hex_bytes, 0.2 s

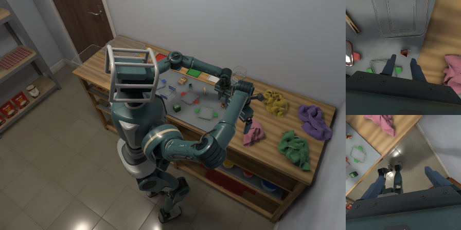R 212 886 650, 0 100 0, 47 0 -88, 110. L 220 1165 1038, 0 100 0, 79 0 -61, 39. Base. Camera 1254, -7 78 62, 100 9 0

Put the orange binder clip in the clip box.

80080080080080080000080B80A8F68017FF7E8A77800800800
